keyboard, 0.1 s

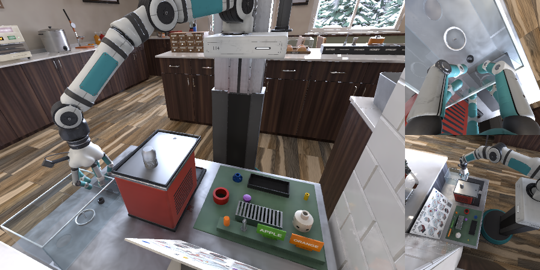R -396 469 486, 0 100 -2, 36 2 93, 44, tips 0 -30 147, 28 -9 147, 18 24 147, -18 24 147, -29 -9 146. Base. Camera 576, -2 53 85, 100 4 0

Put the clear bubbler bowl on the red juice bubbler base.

> d1 f10 w1 k1 x15 thumb 0 3 0 index -3 1 0 middle -2 -2 0 ring 2 -2 0 little 4 1 0
